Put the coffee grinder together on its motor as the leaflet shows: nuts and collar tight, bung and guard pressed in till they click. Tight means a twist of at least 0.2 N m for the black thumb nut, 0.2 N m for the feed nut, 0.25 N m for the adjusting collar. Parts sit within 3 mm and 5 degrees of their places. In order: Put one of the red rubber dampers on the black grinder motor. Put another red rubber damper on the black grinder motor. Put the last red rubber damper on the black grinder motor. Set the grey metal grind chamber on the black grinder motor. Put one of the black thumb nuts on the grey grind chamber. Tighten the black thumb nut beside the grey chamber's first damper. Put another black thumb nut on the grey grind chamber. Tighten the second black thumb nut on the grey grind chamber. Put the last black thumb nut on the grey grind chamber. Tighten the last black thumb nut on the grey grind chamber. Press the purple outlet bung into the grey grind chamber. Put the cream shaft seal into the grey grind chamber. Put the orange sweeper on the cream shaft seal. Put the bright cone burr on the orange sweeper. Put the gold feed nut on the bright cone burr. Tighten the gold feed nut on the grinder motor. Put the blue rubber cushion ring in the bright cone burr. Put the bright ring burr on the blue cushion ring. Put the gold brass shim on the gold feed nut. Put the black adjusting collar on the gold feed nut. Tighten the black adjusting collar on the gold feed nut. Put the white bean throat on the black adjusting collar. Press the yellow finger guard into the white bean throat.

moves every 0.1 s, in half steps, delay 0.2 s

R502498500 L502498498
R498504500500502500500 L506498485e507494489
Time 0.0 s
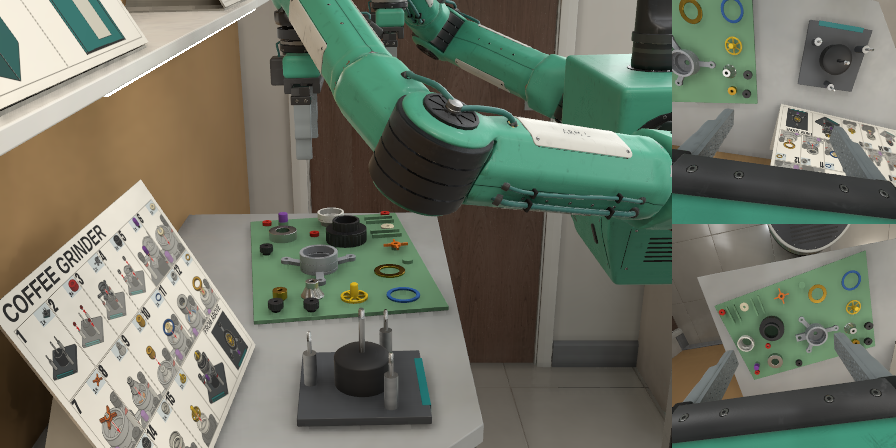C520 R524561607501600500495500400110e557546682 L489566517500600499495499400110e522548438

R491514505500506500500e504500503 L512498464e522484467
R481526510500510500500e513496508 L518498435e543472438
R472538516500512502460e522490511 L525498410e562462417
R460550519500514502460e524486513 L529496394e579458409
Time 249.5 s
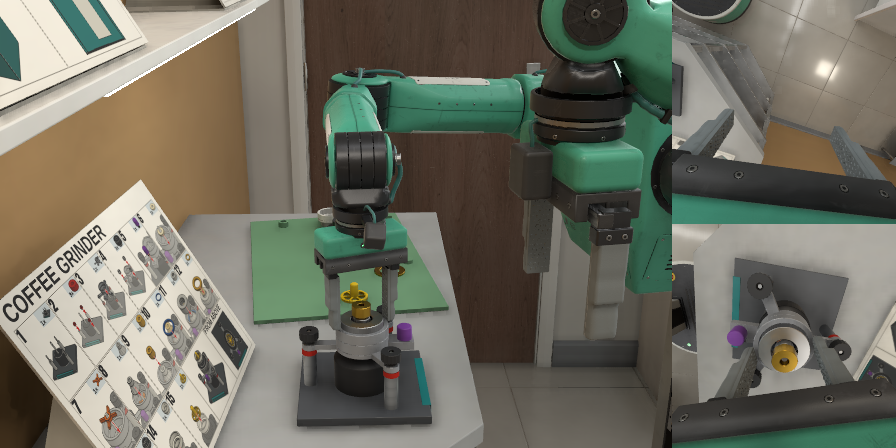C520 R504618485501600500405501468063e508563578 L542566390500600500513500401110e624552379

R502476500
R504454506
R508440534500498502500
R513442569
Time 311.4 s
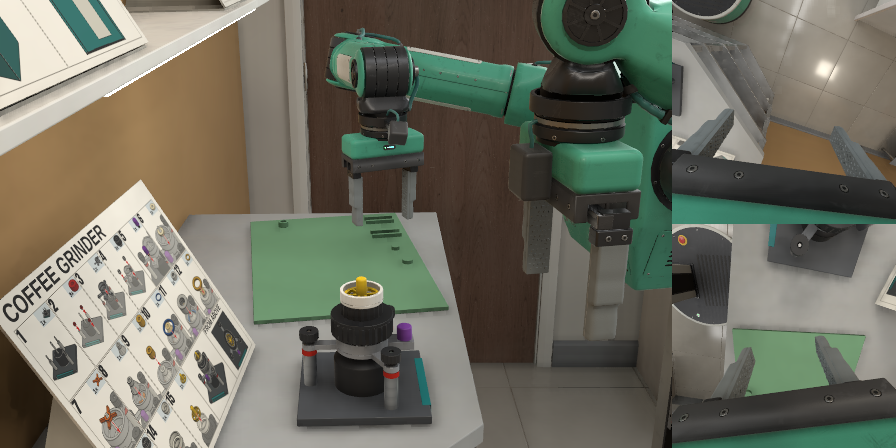C520 R515598528500600500406500467069e509552620 L542566390500600500513500401110e625552379

hold
hold
hold
hold
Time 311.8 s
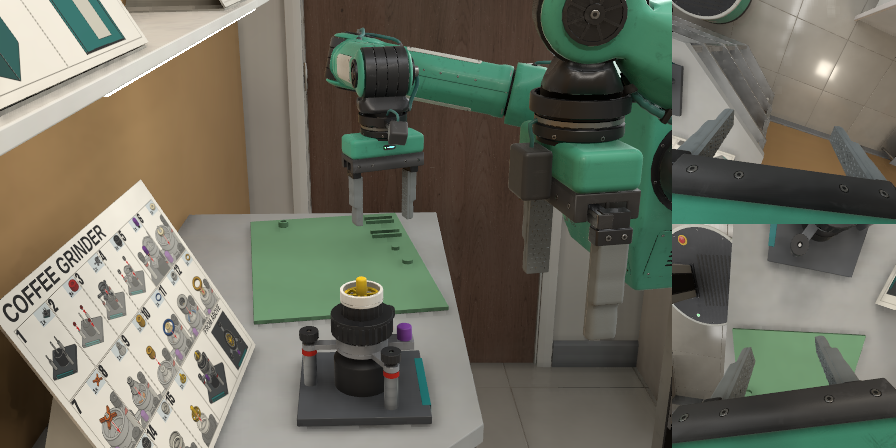C520 R515598528500600500406500467069e509552620 L542566390500600500513500401110e625552379

done
